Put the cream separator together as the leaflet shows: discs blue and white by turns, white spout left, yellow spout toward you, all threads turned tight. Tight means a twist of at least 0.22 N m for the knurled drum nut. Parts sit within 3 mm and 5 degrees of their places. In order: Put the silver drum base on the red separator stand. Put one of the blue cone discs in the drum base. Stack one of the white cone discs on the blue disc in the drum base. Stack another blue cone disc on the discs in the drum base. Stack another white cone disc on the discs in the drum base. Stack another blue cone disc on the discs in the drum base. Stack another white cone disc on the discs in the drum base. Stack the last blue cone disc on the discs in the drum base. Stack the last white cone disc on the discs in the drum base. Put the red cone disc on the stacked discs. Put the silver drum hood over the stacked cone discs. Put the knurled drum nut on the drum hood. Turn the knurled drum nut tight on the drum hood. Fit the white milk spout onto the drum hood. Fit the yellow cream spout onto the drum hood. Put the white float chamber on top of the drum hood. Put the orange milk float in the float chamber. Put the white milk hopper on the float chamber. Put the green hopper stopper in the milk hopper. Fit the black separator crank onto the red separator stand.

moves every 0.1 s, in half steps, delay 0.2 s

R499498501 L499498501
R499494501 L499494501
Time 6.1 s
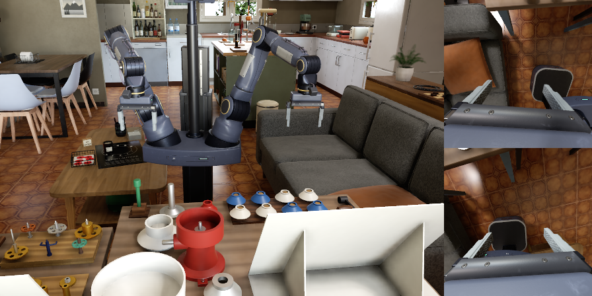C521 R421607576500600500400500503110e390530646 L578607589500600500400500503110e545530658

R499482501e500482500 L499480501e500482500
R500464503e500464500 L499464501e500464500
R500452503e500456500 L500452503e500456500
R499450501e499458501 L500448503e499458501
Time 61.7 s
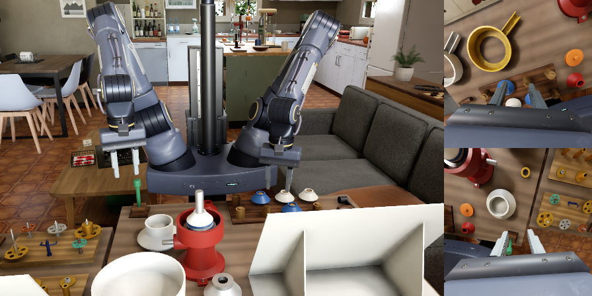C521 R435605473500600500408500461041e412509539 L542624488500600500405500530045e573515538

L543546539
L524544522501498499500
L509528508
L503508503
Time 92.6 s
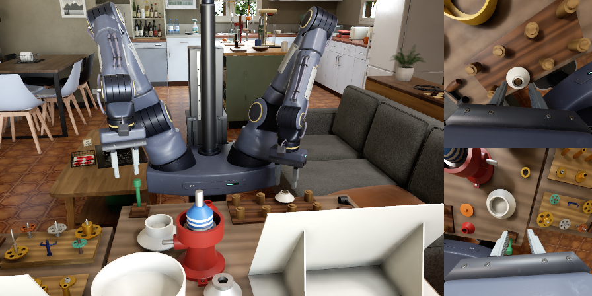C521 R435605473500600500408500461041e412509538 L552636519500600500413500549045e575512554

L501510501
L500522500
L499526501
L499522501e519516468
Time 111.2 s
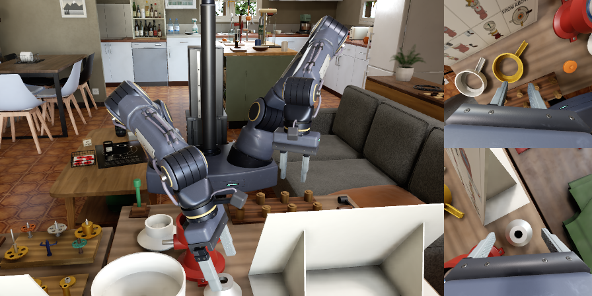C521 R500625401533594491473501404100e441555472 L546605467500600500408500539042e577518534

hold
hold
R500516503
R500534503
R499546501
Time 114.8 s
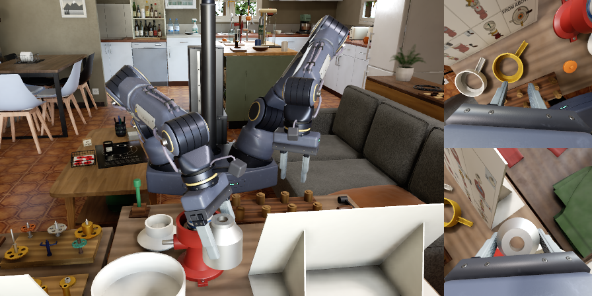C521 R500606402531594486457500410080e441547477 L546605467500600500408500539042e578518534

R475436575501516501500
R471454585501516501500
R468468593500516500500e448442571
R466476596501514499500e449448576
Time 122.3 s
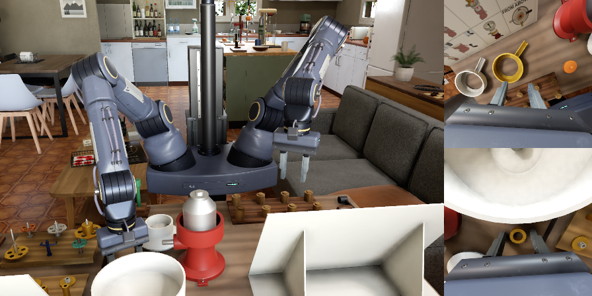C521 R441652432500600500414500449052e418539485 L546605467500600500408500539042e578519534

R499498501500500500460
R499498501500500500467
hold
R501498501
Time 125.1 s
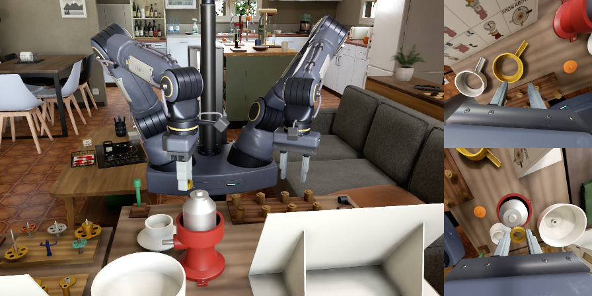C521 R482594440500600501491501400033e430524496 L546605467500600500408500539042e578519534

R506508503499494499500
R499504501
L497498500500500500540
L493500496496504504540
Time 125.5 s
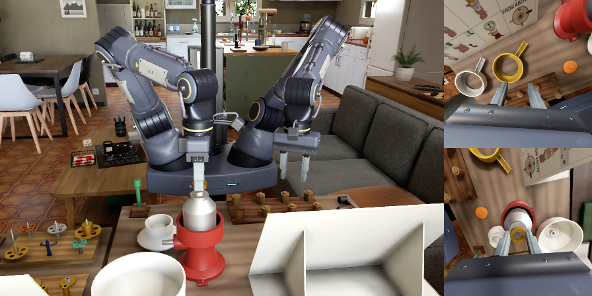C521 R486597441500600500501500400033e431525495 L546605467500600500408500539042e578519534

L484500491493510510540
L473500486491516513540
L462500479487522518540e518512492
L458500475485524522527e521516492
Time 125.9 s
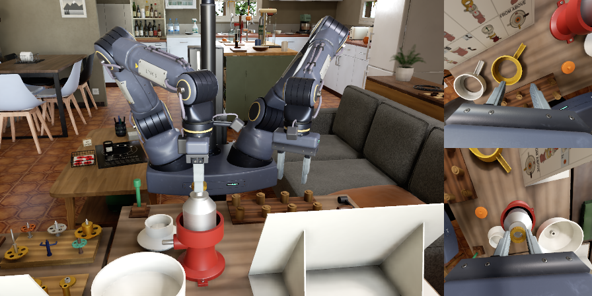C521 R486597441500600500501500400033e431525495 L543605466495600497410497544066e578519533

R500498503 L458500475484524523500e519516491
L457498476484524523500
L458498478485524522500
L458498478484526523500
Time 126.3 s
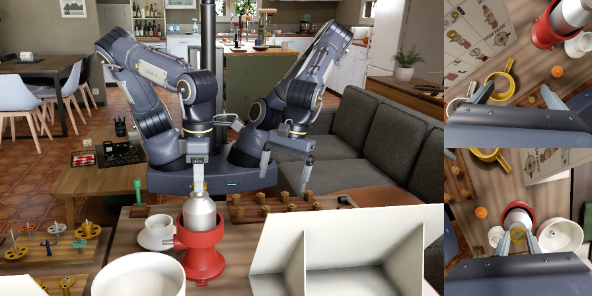C521 R486597441500600500501500400033e431525495 L535606460478597488421490560100e583522532

L458498478484524523500
L458498478484524523500
L458498478485524522500
L458498478485524522500
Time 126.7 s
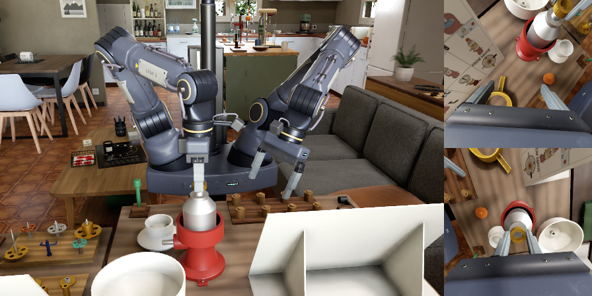C521 R486597441500600500501500400033e431525495 L525606454459590483436485575100e588528527

L457498479484526523500
L457496479484524523500
L458496480484524523500
L460496479484524523500
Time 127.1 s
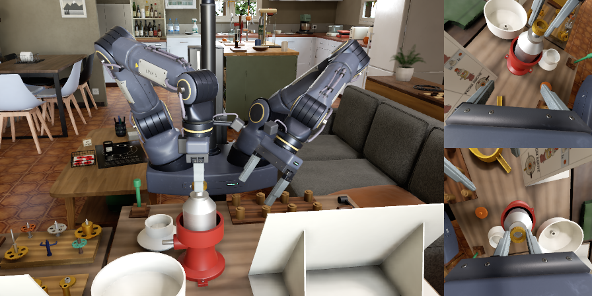C521 R486597441500600500501500400033e431525495 L516605449441579483455485588100e594539521

L458496480485524522500
L458496480485526522500
L458496480484526523500
L461498483485524525500
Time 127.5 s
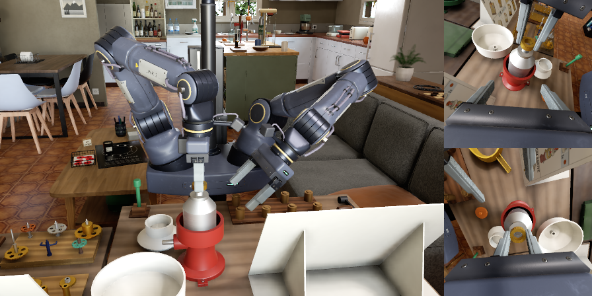C521 R486597441500600500501500400033e431525495 L507605444426566487474490596100e597553512

L467502486487524523500
L473510491490524523500
L479516497492522523500
L489514500498518517500
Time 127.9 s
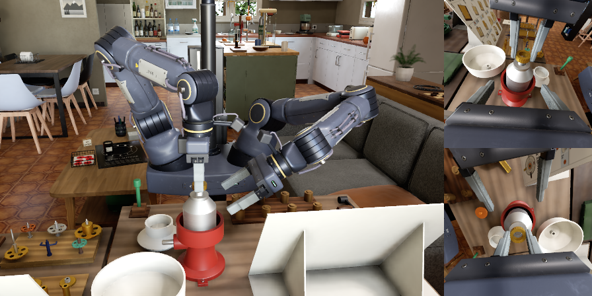C521 R486597441500600500501500400033e431525495 L499605440414551496494498600100e597570503

L494510503499512513500
L497504503499506507500
L500502503
hold
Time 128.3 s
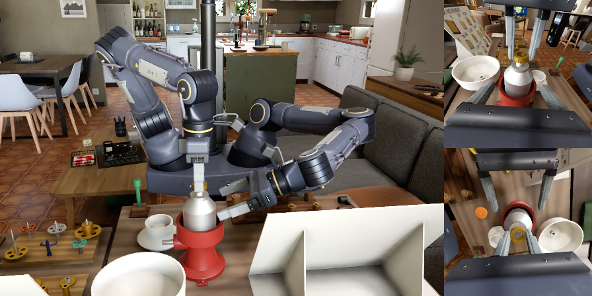C521 R486597441500600500501500400033e431525495 L497608440409540506506500600100e596579500

hold
R499504501 L486504503
R497510503 L473510505
R497512503 L463514504e484512485
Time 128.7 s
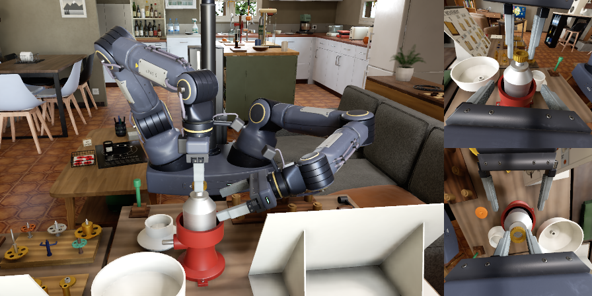C521 R486597441500600500501500400033e431525495 L497609440409540506506500600100e596580500

R499510501 L462514503e481514482
R499506501 L461516504e481510485
L459516506e478508482
L466512504e482508487
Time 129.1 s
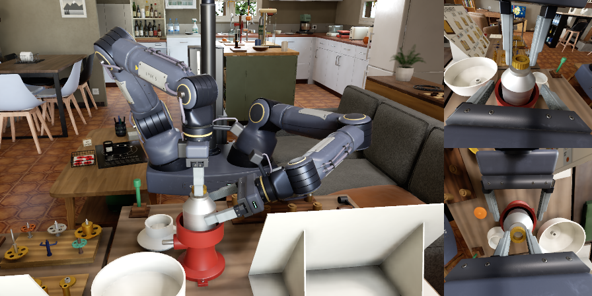C521 R485600441500600500501500400033e430526495 L488613440409540506507500600100e592582497

L475510504e485508486
Re500498494 L486506503e491508492
L494500503e494504495
hold
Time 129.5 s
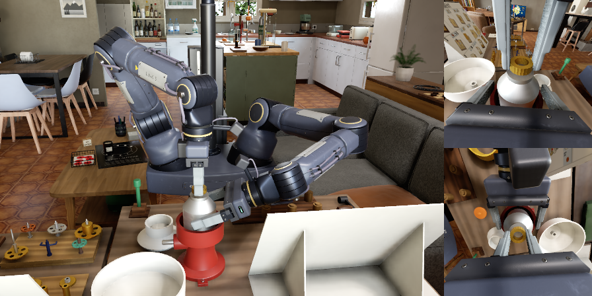C521 R485600441500600500501500400033e430525494 L483615441409540506507500600100e589583494

hold
hold
hold
R499502501500526500500 L499500501500500500460
R499502501500554500500 L499500501500500500460
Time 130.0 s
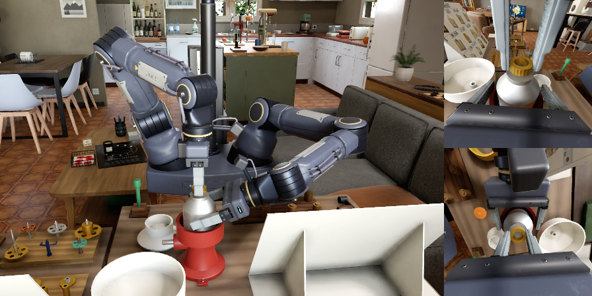C521 R485600441500600500501500400033e430525494 L482615441409540506507500600100e589583494

R500502503500576500500 L499498501499500499460
R500502503500592500500
R500502503500600500500 L501498501500500500460
R500502503500602500500 L501498501500500500460
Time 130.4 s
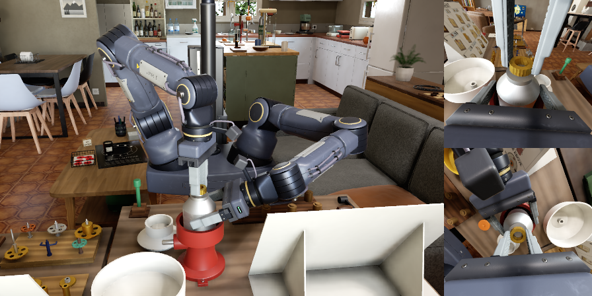C521 R485600441500600500450500414033e433523496 L482615441409541506507501600079e589583494

R500502503500600500500 L500500503500500500490
R500502503500602500500 L499500501500500500490
R500502503500604500500 L499500501500500500490
R500502503500602500500
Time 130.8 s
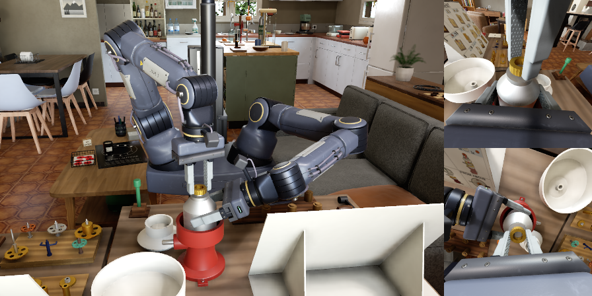C521 R485600441500600500404500472033e437520499 L482615441409541506507501600079e589583494

R500502503500602500500 L499502501
R500502503500602500500e516500506
R500502503500602500500
R499502501500600500500
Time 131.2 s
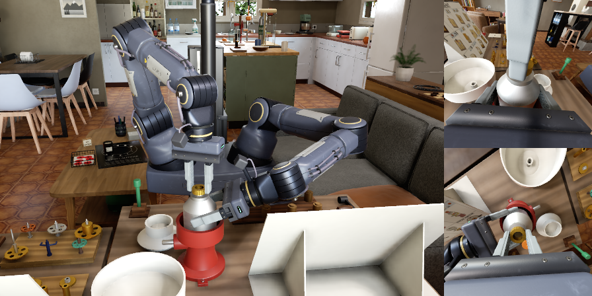C521 R486600441500600500407500538033e440519501 L482615441409541506507501600079e589583494

R499502501500600500500
R499502501500602500500
R499502501500604500500
R499502501500602500500
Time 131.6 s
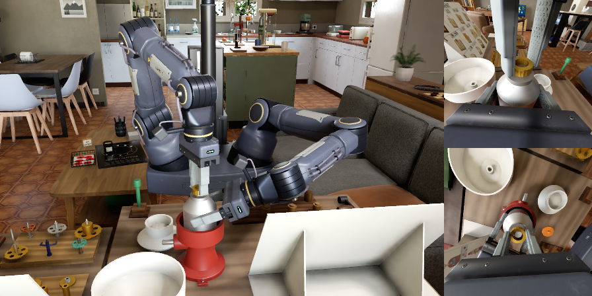C521 R486600441500600500467500595033e445518504 L482615441409541506507500600079e589583494

R499502501500600500500
R499502501500598500500
R499502501500586500500
R499502501500568500500
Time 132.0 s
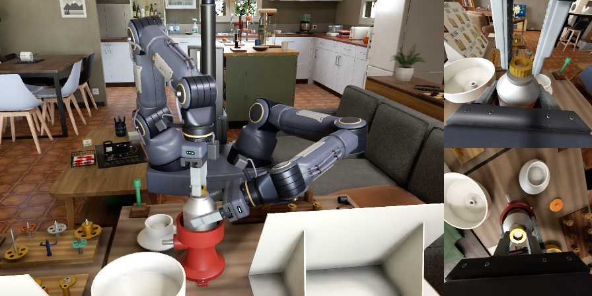C521 R486600441500600500541500591033e450517507 L482615441409541506507500600079e589583494

R499502501500538500500
R499502501500514500500
hold
hold
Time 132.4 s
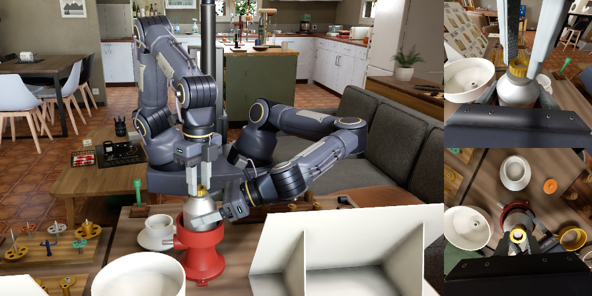C521 R486600441500600500567500574033e453516508 L482615441409541506507500600079e589583494

R499502501500500500513
hold
hold
hold
R500498503500496500500
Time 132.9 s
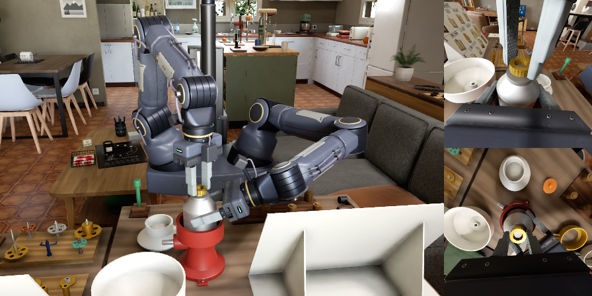C521 R485600441500600500567500574042e453516508 L482615441409541506507500600079e589583494

R500498503500474500500
R499498501500448500500
R499498501500422500500
R499498501500406500500
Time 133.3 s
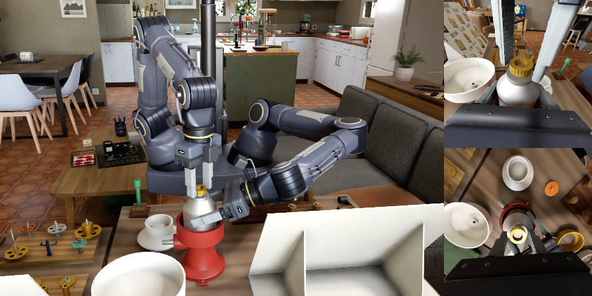C521 R486600441500600500552500586046e451517507 L482615441409541506507500600079e589583494

R499498501500402500500
R499498501501400499500
R500498503501398499500
R499498501499396499500e472508483
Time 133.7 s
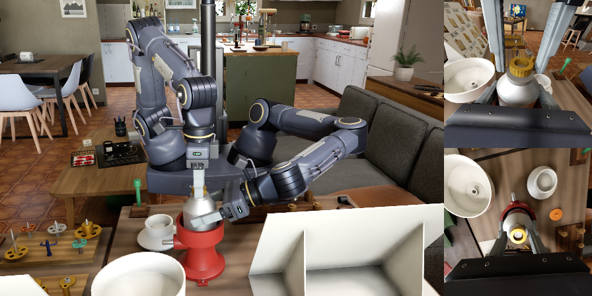C521 R486600441500600500481500598046e447518505 L482615441409541506507500600079e589583494

R499500501499398499500
R499500501500398500500
R500498503500396500500
R499498501500400500500
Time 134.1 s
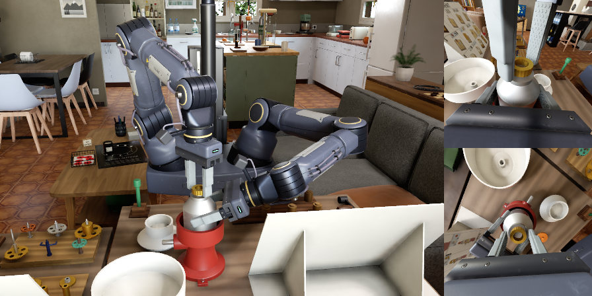C521 R486600441500600500417500556046e441519502 L482615441409541506507500600079e589583494

R499498501500400500500
R500498503500398500500
R499498501500398500500
R499500501500398500500
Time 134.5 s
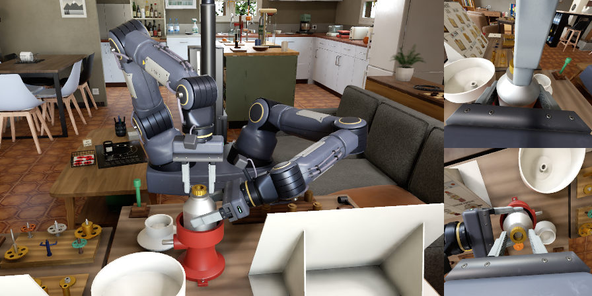C521 R486600441500600500401500483046e437521499 L482615441409541506507500600079e589583494

R499500501500398500500
R500500503500398500500
R499498501500398500500
R499498501500400500500
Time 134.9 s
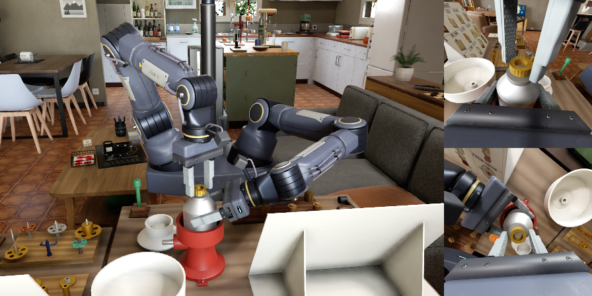C521 R486600441500600500442500418046e434523497 L482615441409541506507500600079e589583494

R499498501500398500500e480518484
R499500501500398500500
R499500501500398500500
R500498503499398499500
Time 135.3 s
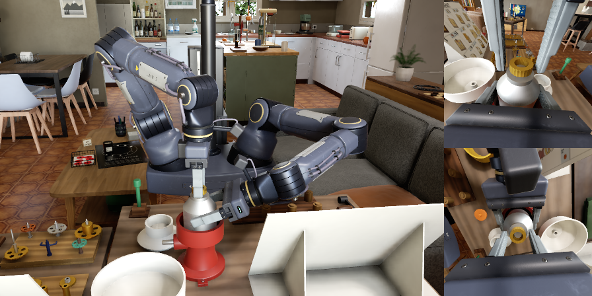C521 R485600441500600501515501401046e430526494 L482615441409541506507500600079e589583494

R500498503499400499500
R499498501500398500500
R499500501500398500500
R500500503500402500500
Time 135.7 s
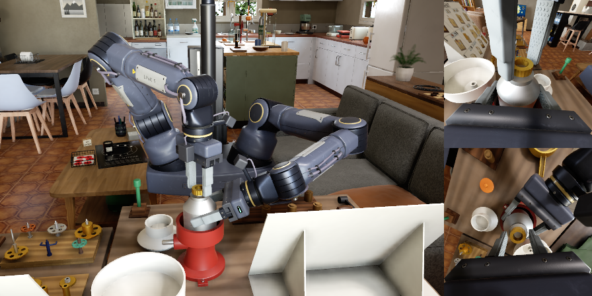C521 R485600441500600500580500441046e427529491 L482615441409541506507500600079e589583494

R499498501500418500500
R499498501500434500500
R499500501500464500500
hold
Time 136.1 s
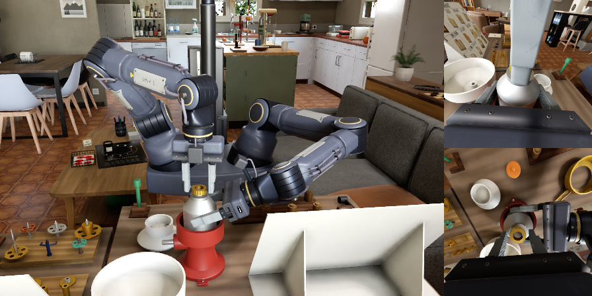C521 R485600441500600500600500499046e425532489 L482615441409541506507500600079e589583494

hold
R500498503499500499460
R500498503499500499460
R499498501500500500460
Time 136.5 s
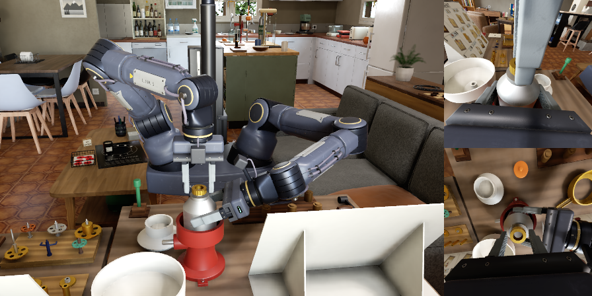C521 R486600441500600500600500505046e424532489 L482615441409541506507500600079e589583494

R499498501500500500461
hold
hold
R499498501500504500500
R499500501500526500500e501504496
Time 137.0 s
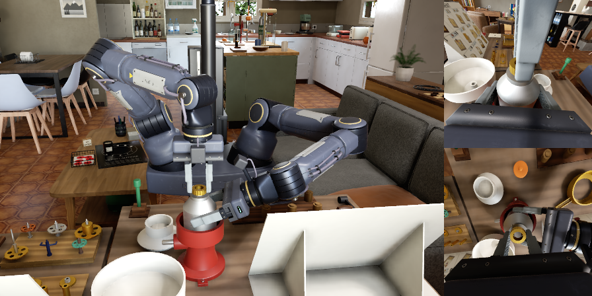C521 R485600441500600500600500505033e424532489 L482615441409541506507500600079e589583494

R499500501500552500500
R499500501500578500500
R499500501500594500500
R499500501500600500500
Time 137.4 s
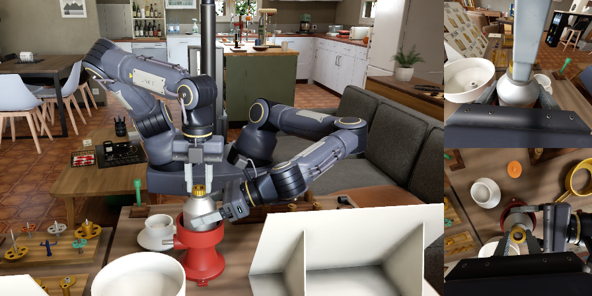C521 R485600441500600500599500485033e424532489 L482615441409541506507500600079e589583494

R499500501500602500500
R499500501500602500500
R499500501500600500500
R499500501500602500500
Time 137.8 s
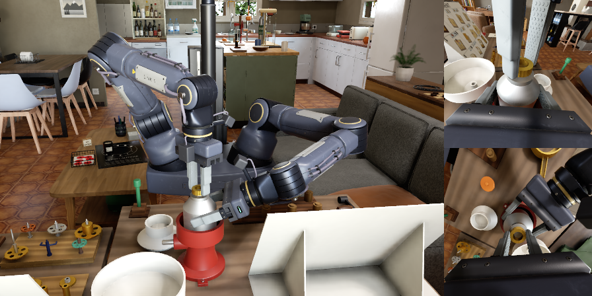C521 R486600441500600500555500417033e429527493 L482615441409541506507500600079e589583494

R499500501500602500500
R499500501500602500500
R499500501500604500500e514494505
R499500501500602500500
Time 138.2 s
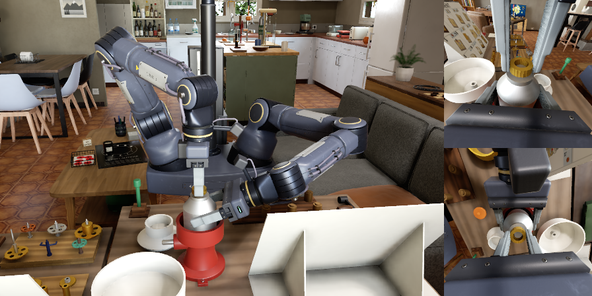C521 R486600441500600500481500402033e432524496 L482615441409541506507500600079e589583494

R499500501500602500500
R500500503500602500500
R500500503500602500500
R500500503500602500500
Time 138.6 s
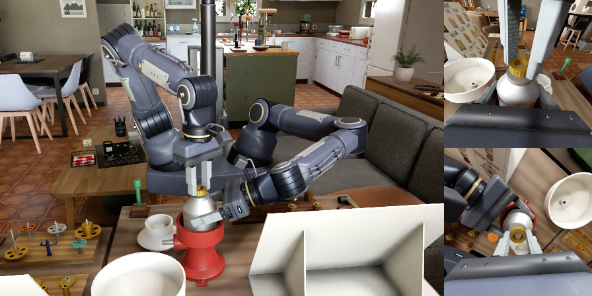C521 R486600441500600500418500443033e436522498 L482615441409541506507500600079e589583494

R500500503500602500500
R500500503500600500500
R500500503500600500500
R499500501499604499500
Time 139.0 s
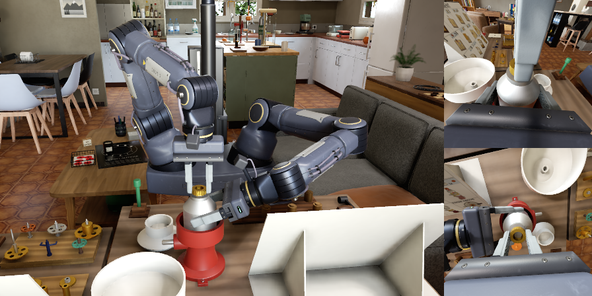C521 R486600441500600500400500508033e439520500 L482615441409541506507501600079e589583494

R499500501499604499500
R500500503500600500500
R500500503500600500500
R500500503500604500500e516496506
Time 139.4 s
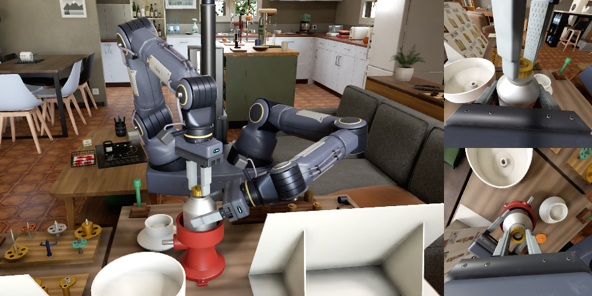C521 R485600441500600500434500575033e443518503 L482615441409541506507501600079e589583494

R499500501500602500500
R499500501500600500500
R500500503500598500500
R500500503500586500500
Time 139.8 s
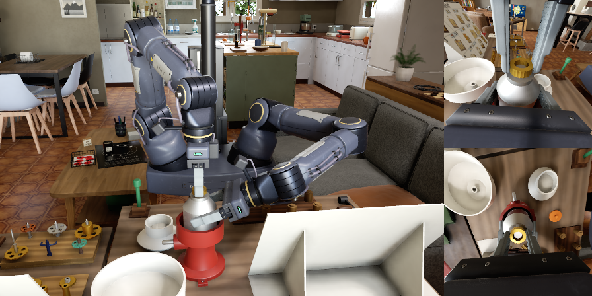C521 R485600441500600500514500599033e449517506 L482615441409541506507500600079e589583494

R499500501500564500500
R499500501500536500500
hold
hold
